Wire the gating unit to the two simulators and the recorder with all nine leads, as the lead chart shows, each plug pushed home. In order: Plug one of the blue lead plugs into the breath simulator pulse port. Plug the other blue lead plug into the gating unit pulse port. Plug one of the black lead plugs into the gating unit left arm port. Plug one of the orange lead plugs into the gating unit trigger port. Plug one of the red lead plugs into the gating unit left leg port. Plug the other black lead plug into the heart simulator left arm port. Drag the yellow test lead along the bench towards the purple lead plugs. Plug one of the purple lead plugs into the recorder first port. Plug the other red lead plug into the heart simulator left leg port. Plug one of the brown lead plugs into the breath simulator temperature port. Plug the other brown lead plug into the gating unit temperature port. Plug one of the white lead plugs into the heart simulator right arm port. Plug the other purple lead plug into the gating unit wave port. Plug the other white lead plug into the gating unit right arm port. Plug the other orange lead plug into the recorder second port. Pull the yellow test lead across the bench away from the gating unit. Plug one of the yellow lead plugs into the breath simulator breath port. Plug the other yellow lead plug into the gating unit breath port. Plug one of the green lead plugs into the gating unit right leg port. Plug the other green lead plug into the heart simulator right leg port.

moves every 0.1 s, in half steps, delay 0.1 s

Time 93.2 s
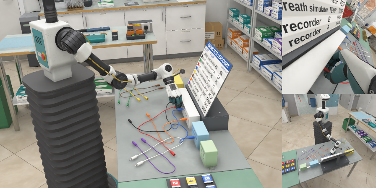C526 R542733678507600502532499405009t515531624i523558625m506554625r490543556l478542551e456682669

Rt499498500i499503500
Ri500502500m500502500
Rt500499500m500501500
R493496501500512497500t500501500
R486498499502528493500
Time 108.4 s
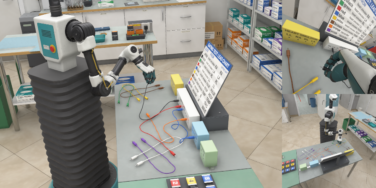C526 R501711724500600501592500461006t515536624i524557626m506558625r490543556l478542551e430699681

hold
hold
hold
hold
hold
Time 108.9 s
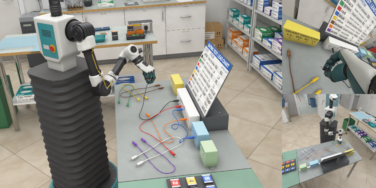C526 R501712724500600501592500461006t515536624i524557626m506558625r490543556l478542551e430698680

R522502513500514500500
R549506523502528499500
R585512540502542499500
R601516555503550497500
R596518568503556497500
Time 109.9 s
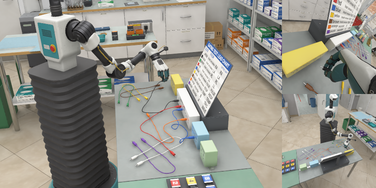C526 R526720750505600502542500409006t514536624i524557626m506558625r490543556l478542551e451683725

R489524570500538497500
R491526548500536497500
R494530484502530499500t504523491i497487494
R503530421502522499500
R512524380502512499500
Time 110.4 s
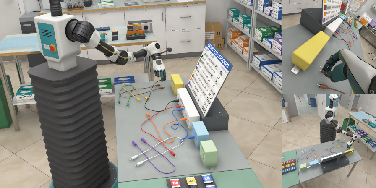C526 R525728759507600500513499401006t514536624i524556625m506558625r490543556l478542551e455676731

R518514384
R519510406
R516508436
R508504469
hold
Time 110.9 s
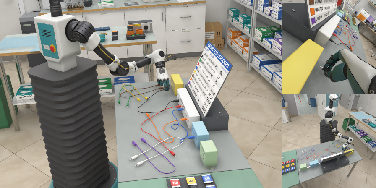C526 R530732735508600501509500400006t515536624i523557625m506558625r490543556l478542551e457684715

hold
R497496500
hold
hold
R497496497
hold
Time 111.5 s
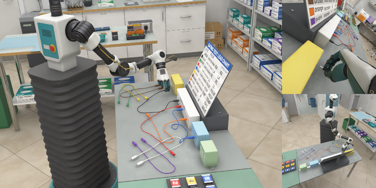C526 R530732735508600501509500400006t515536624i523557625m506558625r490543556l478542551e457684715

R497496497
hold
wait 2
R497496500500502500500
R503496500500506500500
R507498502501510502500
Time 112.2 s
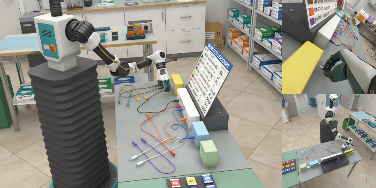C526 R530733735508600500508500400006t515536624i523557625m506558625r490543556l478542551e457684715

R510498502501508502500
R510496502
R511496501
R511494501
R508496501
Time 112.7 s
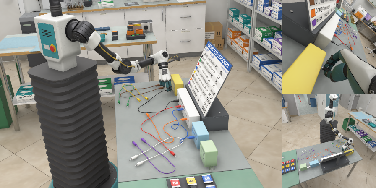C526 R533733735507600501504500400006t515536624i523557625m506558625r490543556l478542551e460681718

R508496501
R510496502
R510494502
R507494502
R508494503
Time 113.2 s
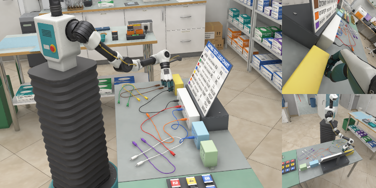C526 R536733735507600501504500400006t514536624i523557625m506558625r490543556l478542551e462678719

R510496502
R511496504
hold
hold
hold
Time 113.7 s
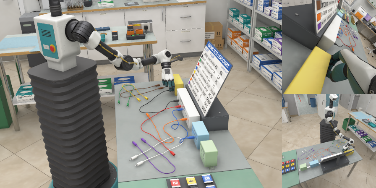C526 R537733736506600500504500400006t514536624i523557625m506558625r490543556l478542551e464677721

R501496502t502512496i499493498m500495498
R498496501t499500500i500499500m500499500
R490498501499496496500t500498500i500502500m500502500
R482502500499492493500t500496500i500504500m500504500
R476504497501492492500
R480500496502494493500
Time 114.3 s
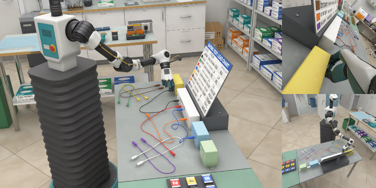C526 R535733736510600500507500400014t514533625i523561626m506561625r490543556l478542551e460681718

R487496498m500500499r500499501l500499501
Rt501499500m500499500r500499502
Rt501500500r500500505l501498505
R497498500i500501500m500500501r500499504l501499504
Rr500499507
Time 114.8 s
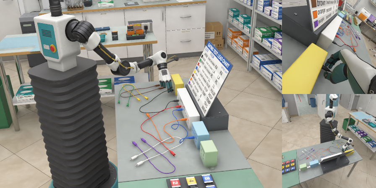C526 R534734735512599501509500400016t514531625i523562626m506562625r490542559l478540554e458683716

Rl500500502
Rt501506500i500494500m500494500r500499504l500499504
hold
R499496498t500506500i500493500m500494500
Rt500500499i500498499m500494499
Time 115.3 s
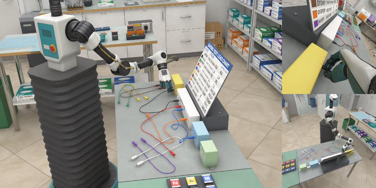C526 R534734735512599501509500400009t515534625i524559627m506557626r490540566l478539559e458683716

Rt501508498i499494498m500496498
Rt502521493i498489496m499493496r500501498l501501498
Rt504531487i497485494m499489493r500500497
Rt504533485i496482493m499485492r500500497l501501497
Rr500500497
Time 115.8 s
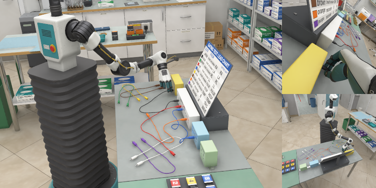C526 R534734735512599501509500400006t515536625i524558626m507555625r490540564l479540557e458683716

Ri497482492r500500497l500500498
Rt504533485i497481492r500500497l500500498
R503496503
R508496506r500501497l500501498
R512496508
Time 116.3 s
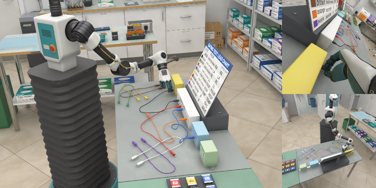C526 R534734735511599501509500400005t515536625i524557626m510555625r490540560l479540554e459682717

R518494508
R522492510m496485492r500501498l500501498
R525492510500498497500
R523494512
R522494513r499501499
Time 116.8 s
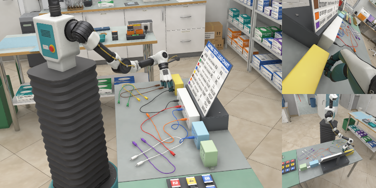C526 R535734735510599500508499400005t514536625i524557626m509555625r490542556l478542551e461680719

hold
hold
hold
R508496506502500499500t503517494i499490497m498492497
R498496501500500500500t501500500i500499500m500499500
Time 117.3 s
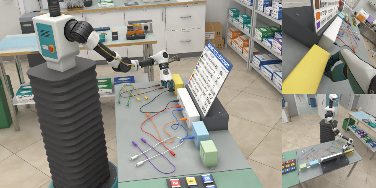C526 R536734736510599500508499400005t513536625i524558626m509555625r490542556l478542551e461679719

R497496500t500498500i500502500m500502500
R496494501t499496499i499504499m501504499
R490476501t500495499i500506499m500508499r500499502l500499501
R486454502t501496500m499507500r501497503l500500503
R487432501t501499500i500501499r500499506l500499504
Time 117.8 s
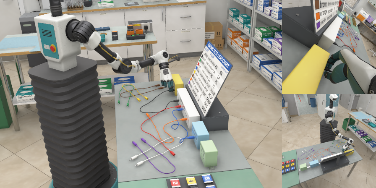C526 R535731736510599500508499400017t514531624i524563626m509562625r490541557l478541552e460681717

R494424502500498497500t501501500i500499500m498500500r500499504l501497504
R501434504502498496500r500500503l501498505
R504464505i500499500m499498500r500500502
Rr500500502
Rr500500502l500500501
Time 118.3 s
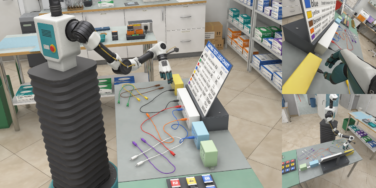C526 R535718737512599501509500400017t515531624i524563625m507563625r490540563l478539558e461681717

Rr500500502
Rr500500502
Rl501500501
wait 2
Rt500496501i500506502m499497498
Rt500483503i498520503m499486486
Rt500468501i495533500m499480467
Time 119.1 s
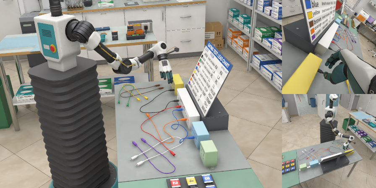C526 R535718737512599501509500400020t515528625i524567627m506560623r490540566l479539560e461681717

Rt500464498i495534497m500489460
Rt501474496i494522496m501498469
Rm501500484
Ri497502499m500499493
hold
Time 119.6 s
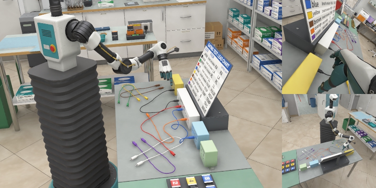C526 R535718737512599501509500400071t515488623i516604624m506543576r490540566l479539560e461681717

R500494503t500505501i500495501
R511484522t500512501i500488501
R524472546t500514501i500488501
R532462570500494500500t500512497i500492498
R530462574500486500500t500511491i500491489
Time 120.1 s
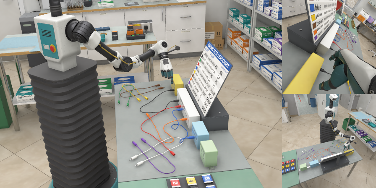C526 R538715742512599501509500400051t516501624i515591626m506543574r490540566l479539560e464674726

R509474540500470500500t500512483i500489482
R483490496500456500500t500509486i501491485
R465506469500446500500t500511492i501491493
R461510465500438500500t501510497i501490498
R459518475498436501500t501511499i501488500
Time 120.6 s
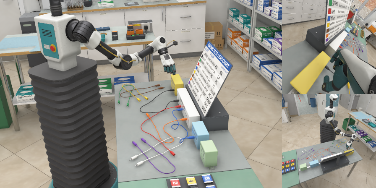C526 R537713747510599504542500409024t516519607i516574608m506543574r490540566l479539560e457683718

R460524487498434501500t501508499i500495500
R462524496498434501500t501504500i500498500
R465522499500436500500t500497499i501496498m500501499r500500499l500500499
R470516502500436500500t500499500i500498500m500501500r500501500l500500499
R474512504498436501500t500501500r500500501l500501500
